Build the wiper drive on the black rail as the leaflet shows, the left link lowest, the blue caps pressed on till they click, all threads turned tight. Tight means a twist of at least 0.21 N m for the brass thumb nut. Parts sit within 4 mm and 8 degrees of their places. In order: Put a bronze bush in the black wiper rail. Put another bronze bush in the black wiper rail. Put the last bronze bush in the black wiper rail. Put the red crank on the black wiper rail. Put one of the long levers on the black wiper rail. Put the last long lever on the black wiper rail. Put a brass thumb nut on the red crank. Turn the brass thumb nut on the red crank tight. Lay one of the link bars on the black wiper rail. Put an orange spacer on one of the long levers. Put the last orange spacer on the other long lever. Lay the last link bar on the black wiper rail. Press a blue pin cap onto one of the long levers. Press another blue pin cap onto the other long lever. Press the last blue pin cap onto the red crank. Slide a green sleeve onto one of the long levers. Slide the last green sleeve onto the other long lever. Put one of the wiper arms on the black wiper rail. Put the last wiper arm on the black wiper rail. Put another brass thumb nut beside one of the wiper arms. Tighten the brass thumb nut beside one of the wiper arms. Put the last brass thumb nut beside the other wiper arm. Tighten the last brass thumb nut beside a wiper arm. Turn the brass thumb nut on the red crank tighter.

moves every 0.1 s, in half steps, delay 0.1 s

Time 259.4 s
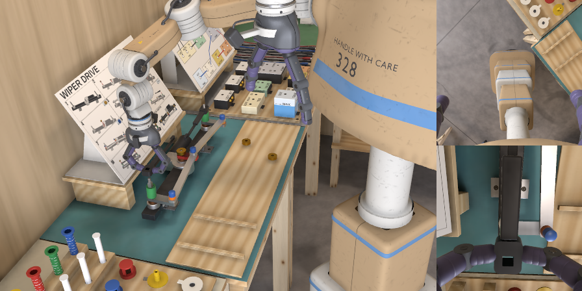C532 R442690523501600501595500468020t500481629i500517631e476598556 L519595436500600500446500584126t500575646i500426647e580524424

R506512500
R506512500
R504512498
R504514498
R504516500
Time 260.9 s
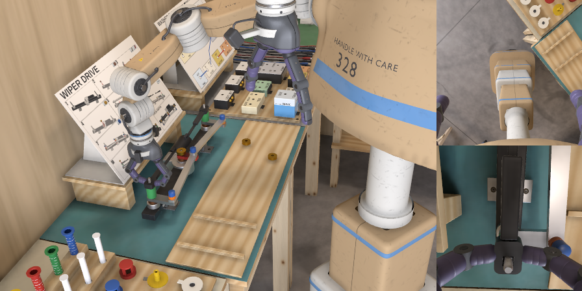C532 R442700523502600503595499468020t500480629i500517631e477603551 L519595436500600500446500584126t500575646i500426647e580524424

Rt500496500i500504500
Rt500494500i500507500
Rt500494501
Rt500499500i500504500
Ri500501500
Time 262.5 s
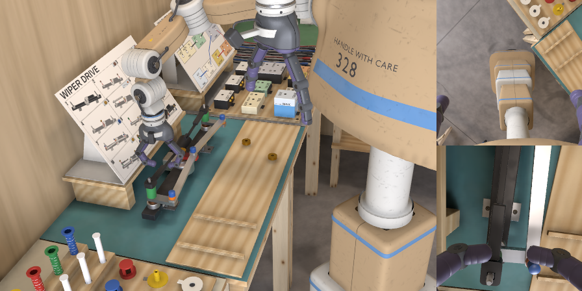C532 R452693535501600502598499479033t500475630i500525631e479598567 L519595436500600500446500584126t500575646i500426647e580524424

R574498591500472500500
R574500591498474500500
R574504591498474498500
R574508591498472498500
R572516591498472500500
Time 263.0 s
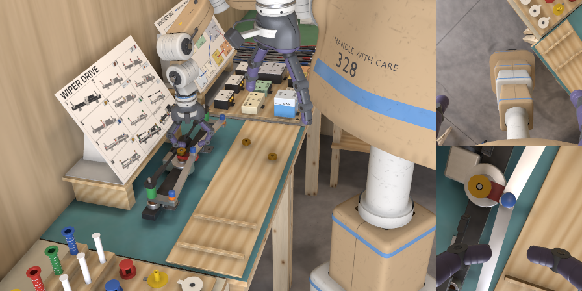C532 R471694559501600502600499504033t500475630i500525631e493593593 L519595436500600500446500584126t500575646i500426647e580524423

R574522591498474500500t500497500i500502499
R574524591500474500500
R570524589500474500500i500502500
R570524589498474500500e547476532
R572528591498474500500e541480526
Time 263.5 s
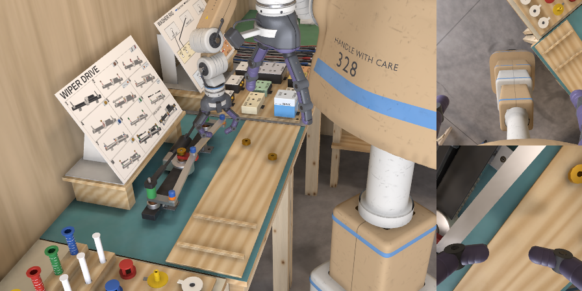C532 R490701583501600501596499528038t500472630i500526630e508586606 L519595436500600500446500584126t500575646i500426647e580524423

R567538583498476500500e519494513
R561550579500478502500e492510494
R553550566500480502500e479522487
R546542554498484502500e475530487
R532530537498488502500
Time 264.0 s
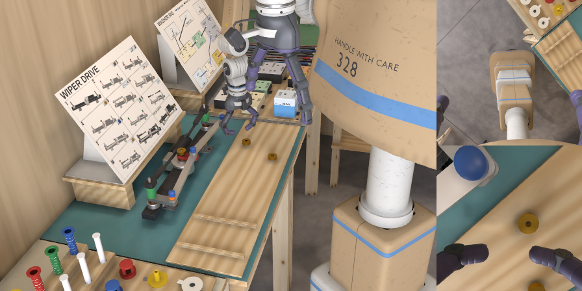C532 R506713604501600500588499547038t500472630i500527631e511586608 L519595436500600500446500584126t500575646i500426647e580525424

R523518523500492502500
R512508509
hold
hold
R502496500
R502498500
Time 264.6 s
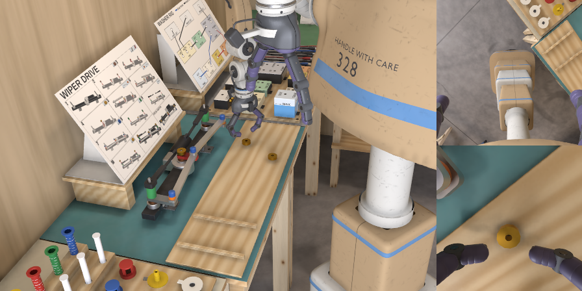C532 R509717608500600500586500552038t500472630i500527631e509590606 L519595436500600500446500584126t500575646i500426647e580525423

R502508500
R504520498
R502530498
R502538498
R502532498
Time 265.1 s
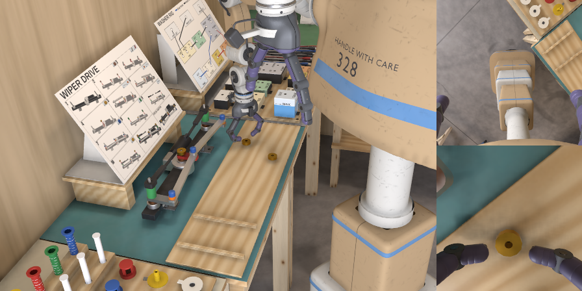C532 R509722608500600500586500551038t500472630i500527631e507595604 L519595436500600500446500584126t500575646i500426647e580525423

R504518498
R504506500
hold
hold
Rt500507500i500495500
hold
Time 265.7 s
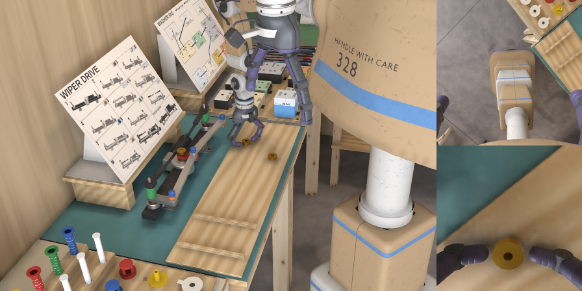C532 R509726608500600500586500552038t500472630i500527631e505600602 L519595436500600500446500584126t500575646i500426647e580525423

Ri500495500
Ri500495500
Rt500497500i500498499
Rt500500499i500494497
Rt500504497i500490495
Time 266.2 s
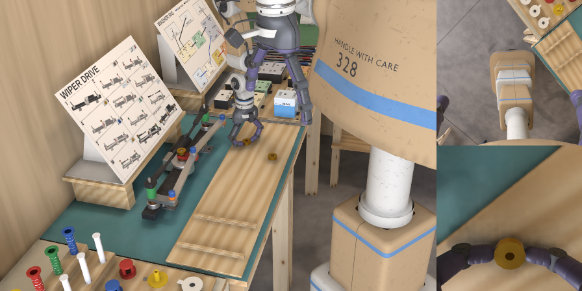C532 R509726608500600500586500552028t500478630i500522631e505600602 L519595436500600500446500584126t500575646i500426647e580525423

Rt500507496i500490495
Rt500509497i500490496
hold
Ri500490497
Ri500489496
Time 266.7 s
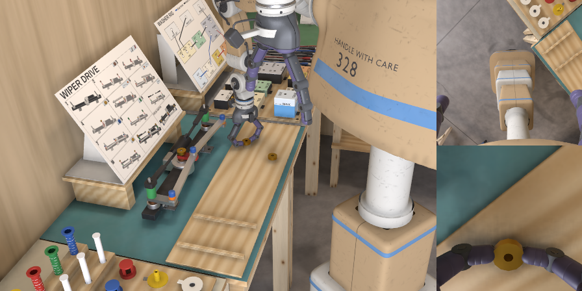C532 R509727608500600500586500552023t500479629i500519629e505600602 L519595436500600500446500584126t500575646i500426647e580525423

hold
R502494498
R502484500
R500468500500498500500
R490442504500492500500
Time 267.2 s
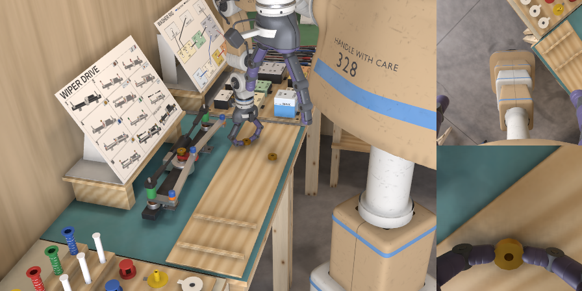C532 R509725608500600500586500551023t500479629i500519630e505599602 L519595436500600500446500584126t500575646i500426647e580525423

R480420509500484500500
R467402513500476500500e539412530 Le498502506
R455396516500468500500
R443396524500458498500
R433408525498454498500
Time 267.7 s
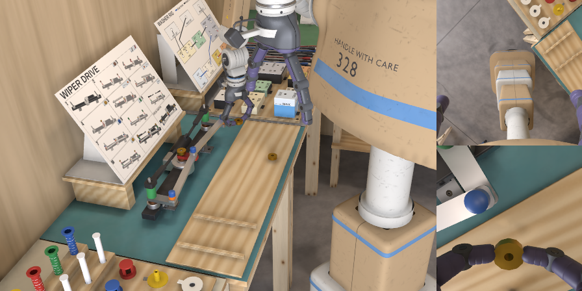C532 R502705611500600501576500565023t500479629i500519630e514579609 L519595436500600500446500584126t500575646i500426647e580525424

R427420531498448500500
R425434531500448500500
R429454527500450500500
R443478522500458500500
R461498516500470500500
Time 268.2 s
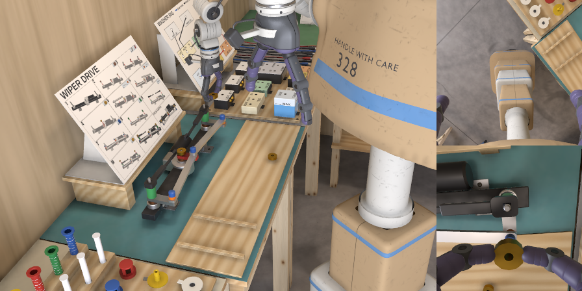C532 R483686619500600500539500592023t500479629i500519630e516570608 L519595436500600500446500584126t500575646i500426647e580525424

R476506509500482500500
R490506504
hold
hold
hold
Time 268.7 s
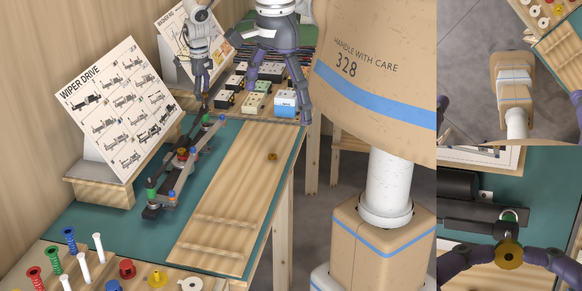C532 R476687622500600499524501597023t500479629i500519630e512574607 L519595436500600500446500584126t500575646i500426647e580524423

R502504500500498500500
R502514500500498498500
R502520498500500496500
R502522498500500496500
R502518498
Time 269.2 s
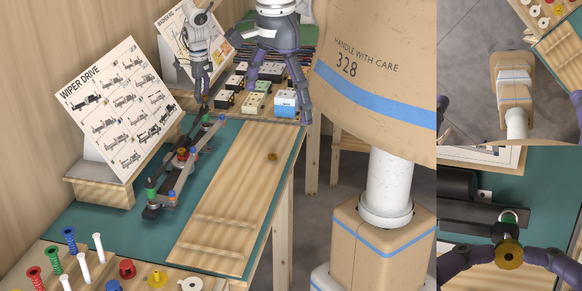C532 R476690622502600499524500597023t500479629i500519630e510577607 L519595436500600500446500584126t500575646i500426647e580525424

R504514498
R504510500
R504510500
hold
hold
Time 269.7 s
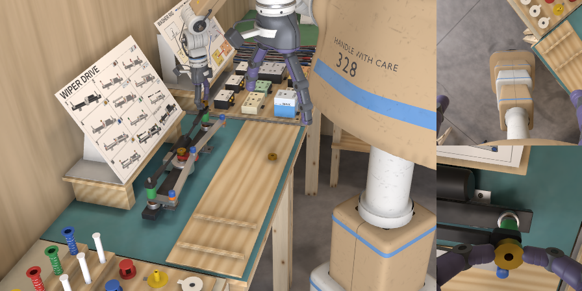C532 R476695621503600499523500597023t500479629i500519630e508581606 L519595436500600500446500584126t500575646i500426647e580524423

hold
R506496500502546504500t500508496i500488495
R506496500504592506500t500509495i500487494
R506496500502612504500i500486494
R506496500500612502500
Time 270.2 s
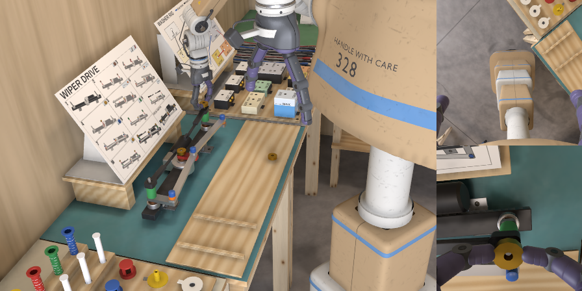C532 R476695621501600500553499585023t500479629i500519630e509581606 L519595436500600500446500584126t500575646i500426647e581524423

R506496498500614502500
R504496498500614500500i500487494
R504496498500614500500
R504496498500614500500
R504496498500612500500
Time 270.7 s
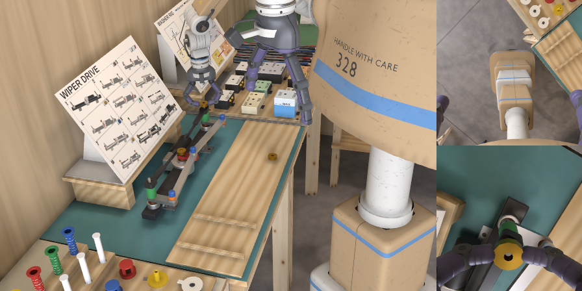C532 R476695621500600500600500497023t500479629i500518630e510581607 L519595436500600500446500584126t500575646i500426647e581524423

R504496498500612500500
R504496498500614502500e504510504
R504496498500614502500
R502496498500614500500
R502496500500614500500
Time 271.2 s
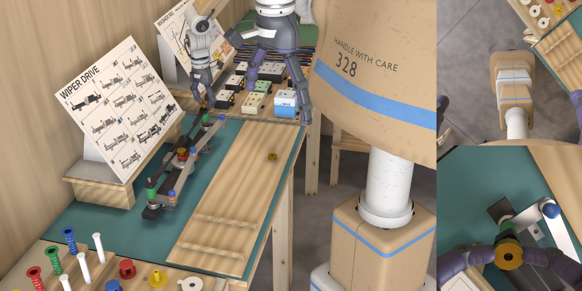C532 R476695621500600500549500413023t500479629i500518630e511581608 L519595436500600500446500584126t500575646i500426647e580524423

R502496500500614500500
R502496500500614500500
R502496500500614500500
R502496500500614500500
R502496500500614500500
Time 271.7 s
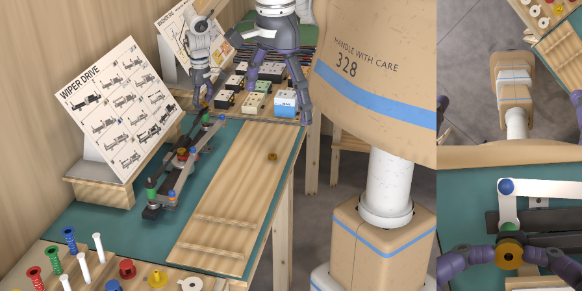C532 R476695621500600500449500414023t500479629i500519630e511582608 L519595436500600500446500584126t500575646i500426647e580524423

R504496500500614502500e504510502
R504496500500612502500
R504496502500612500500
R504496502500612500500
R504496500500612500500
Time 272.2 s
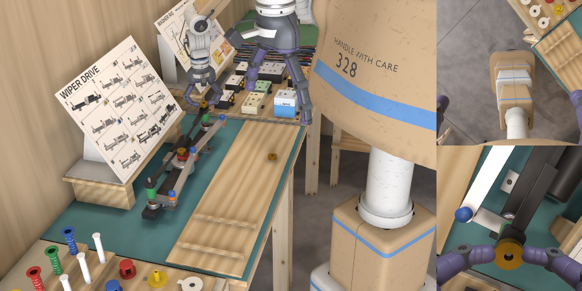C532 R476696621500600500400500500023t500479629i500519630e513583608 L519595436500600500446500584126t500575646i500426647e580525424

R504496500500614500500
R504496502500606500500t500507497i500490496
R506496500500568500500t500502499i500496499
R506496500500528500500t500499500i500501500
R506496500500506500500t500497500i500503500
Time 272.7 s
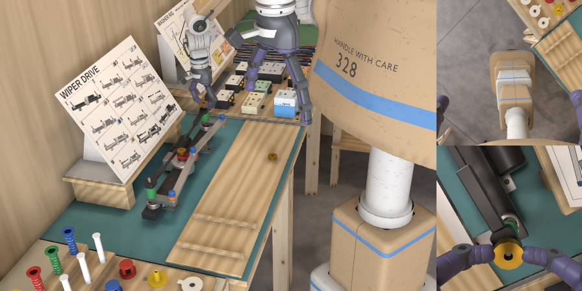C532 R476696621500600500438500579024t500479629i500519630e513584609 L519595436500600500446500584126t500575646i500426647e581525424

Rt500495500i500504500
Rt500495501i500506500
Rt500498501
Ri500502500
Rt500501500
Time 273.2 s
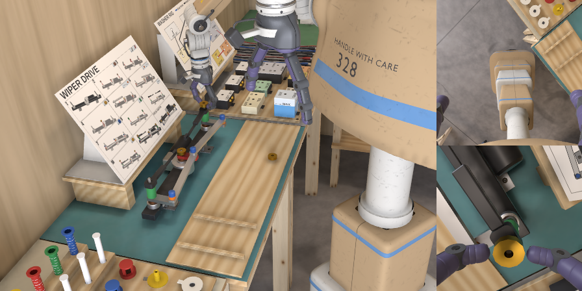C532 R476695622500600500440500580036t500473630i500525631e513584609 L519595436500600500446500584126t500575646i500426647e580525424

R502496496
R502496496
hold
R502496498
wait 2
R502496500500450500500
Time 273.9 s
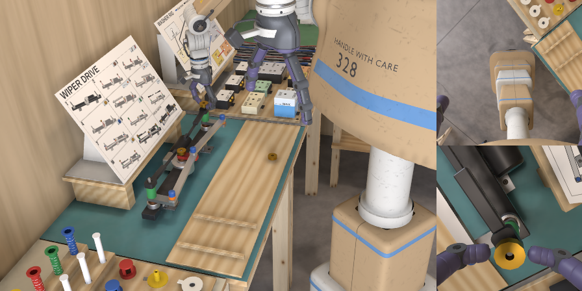C532 R476695621500600500440500580035t500474630i500526631e513584609 L519595436500600500446500584126t500575646i500426647e580525424

R504496500500400500500
R504496498500382500500
R504496498500382500500
R504496498500382500500
R502496498500380500500e496506500
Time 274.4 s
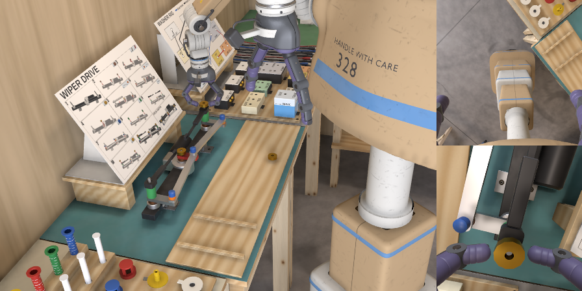C532 R476695621500600500400500504035t500474630i500526631e512583608 L519595436500600500446500584126t500575646i500426647e580525424

R502496498500378500500
R502496500500380500500
R504496500500380500500
R504498498500378500500
R504498498500382500500
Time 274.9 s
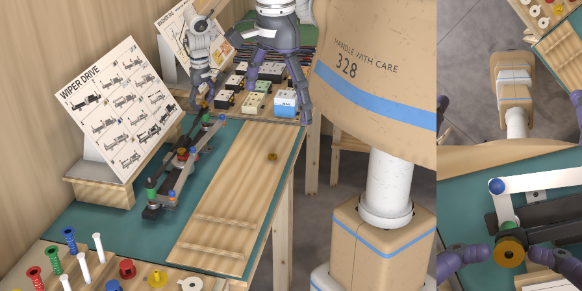C532 R476695621500600500452500412035t500474630i500526631e512583608 L519595436500600500446500584126t500575646i500426647e581525424

R504496498500380500500
R504496498500382500500
R504496498500382500500
R502496498500382500500
R502496500500380500500
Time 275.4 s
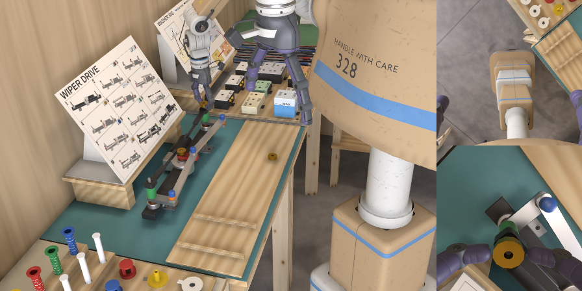C532 R476695621500600500557500418035t500474630i500526631e511582607 L519595436500600500446500584126t500575646i500426647e581525424

R504498500500382502500
R504498498500380502500e498504502
R504496498502378500500
R502496498500380500500
R504498500500380500500
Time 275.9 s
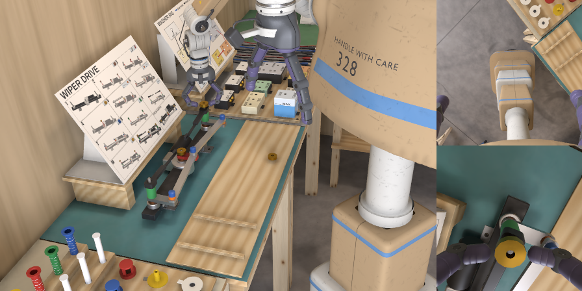C532 R476695621500600500599500514035t500474630i500526631e510581607 L519595436500600500446500584126t500575646i500426647e580524423

R502496500500382502500
R504496500500380500500
R504496500500382500500
R504496498500382500500
R504496498500390502500t500505500i500495500
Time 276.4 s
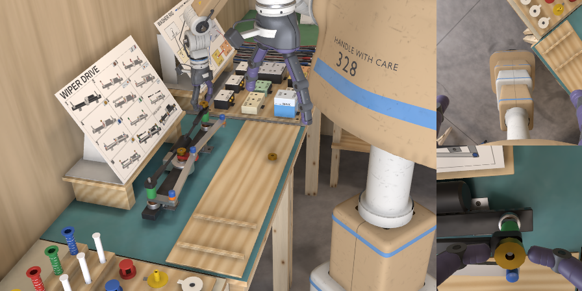C532 R476695621500600500533500594035t500474630i500526631e509581606 L519595436500600500446500584126t500575646i500426647e580524423

R504496498500428502500
R502496500500472500500i500495500
R502496500t500502500i500495500
Rt500502500i500500499
Rt500499499i500497498
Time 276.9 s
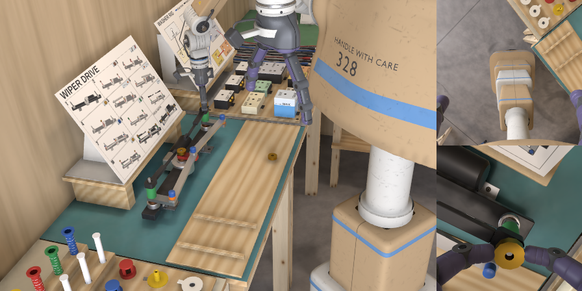C532 R476695621500600500490500600026t500479630i500521631e508580606 L519595436500600500446500584126t500575646i500426647e580524423

Rt500503497i500491495
Rt500506496i500485493
Rt500508496i500485493
Rt500509496i500485493
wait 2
R504496498500550500500i500485493
R504496498500598500500
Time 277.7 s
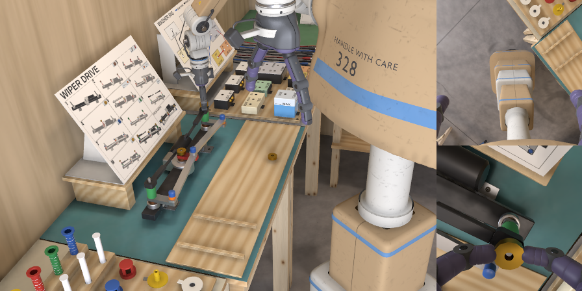C532 R476696621500600500491500600022t500480629i500519630e508580606 L519595436500600500446500584126t500575646i500426647e580524423

R504496498500618500500
R504496498500620500500e504510504
R504496496502620500500
R502496496502622500500
R502496498500620502500
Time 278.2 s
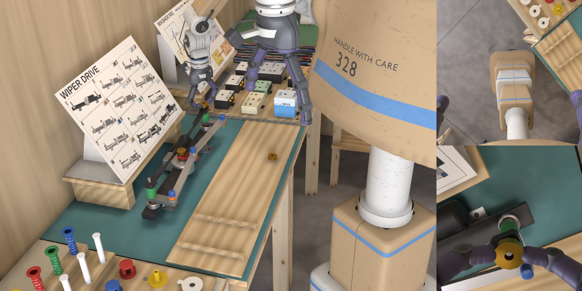C532 R476696621500600500579500562022t500480629i500519630e510581607 L519595436500600500446500584126t500575646i500426647e580524423

R502496496500618502500
R502496496500618500500
R502496498500620500500
R502496498500622500500
R502496498500620500500
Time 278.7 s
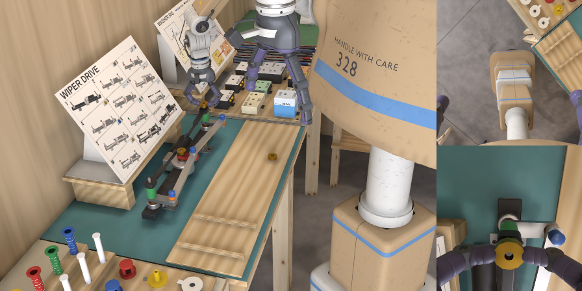C532 R476696621500600500590500457022t500480629i500519630e510581607 L519595436500600500446500584126t500575646i500426647e580524423

R502496498500618500500
R502496498500620500500e504512502 Le496504506
R502496498500622500500
R502496498500618500500
R502496498500622500500
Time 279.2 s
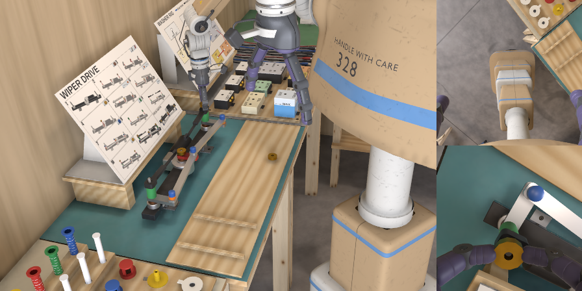C532 R476696621500600500503500400022t500480629i500518630e511583608 L519595436500600500446500584126t500575646i500426647e580525423

R502496498500620500500
R502496500500620500500
R502496500500620500500
R504496500500620500500
R504496500500622500500
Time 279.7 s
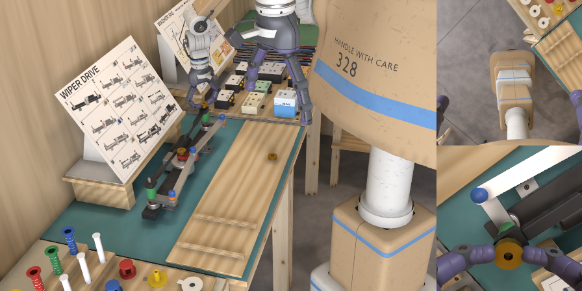C532 R476696621500600500412500452022t500480629i500518630e512583608 L519595436500600500446500584126t500575646i500426647e580525423

R504496500500620500500
R504496498500620500500
R504496498500620500500e502512502
R504496498500612500500t500506497i500489495
R504494498500574500500t500502499i500496498
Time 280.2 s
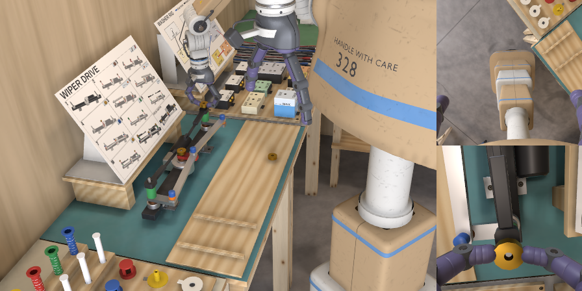C532 R476696621500600500417500556022t500480629i500518630e513584608 L519595436500600500446500584126t500575646i500426647e580525423

R504496498500530500500t500499500i500501500
R504496498t500497500i500503500
Rt500495500i500504500
Rt500494500i500505500
Rt500497501
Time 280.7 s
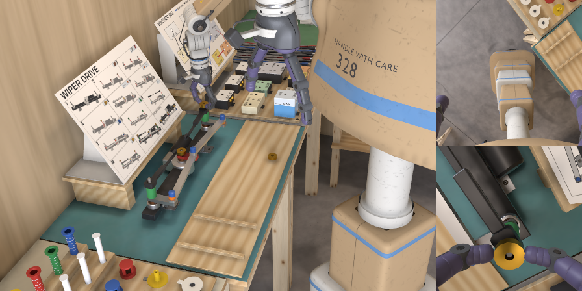C532 R476696621500600499441501580029t500477629i500522630e513585609 L519595436500600500446500584126t500575646i500426647e580525424

hold
hold
hold
R504496500
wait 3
R504496498500450500500
R504496498500400500500
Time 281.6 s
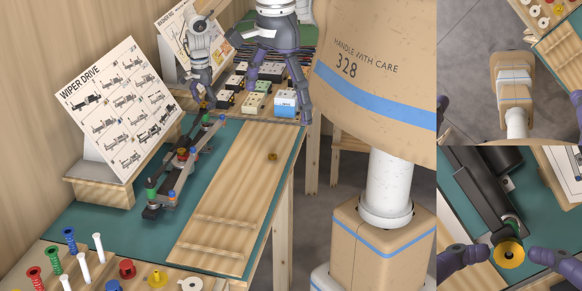C532 R476696621500600500438501578036t500474630i500526631e513585609 L519595436500600500446500584126t500575646i500426647e580525424

R504496498500378500500
R502496498500378502500
R502496498500382502500
R502496500500380500500
R504498500500380500500
